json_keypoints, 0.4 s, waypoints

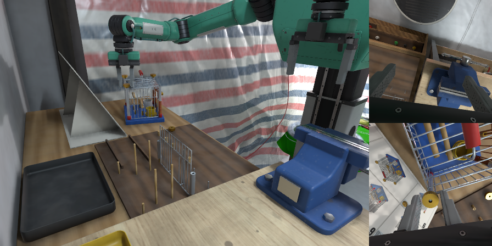R 556 -483 167, 0 0 -100, -87 49 0, 32. L 323 100 283, 0 0 -100, 0 100 0, 110. Base. Camera 911 373 387, -55 -74 -39, -81 59 2
{"right": {"points": [555.6, -484.0, 287.3, 578.3, -496.0, 167.2, 533.1, -470.9, 167.3]}, "left": {"points": [323.5, 99.7, 402.6, 323.3, 164.9, 282.7, 323.2, 34.9, 282.4]}, "base": [0.0, 0.0, 0.000]}

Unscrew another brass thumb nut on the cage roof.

{"right": {"points": [556.1, -483.7, 287.1, 571.0, -504.1, 167.0, 539.7, -463.0, 167.2]}, "left": {"points": [323.4, 100.0, 402.6, 323.1, 165.1, 282.7, 323.1, 35.1, 282.6]}, "base": [-0.1, 0.1, 0.000]}
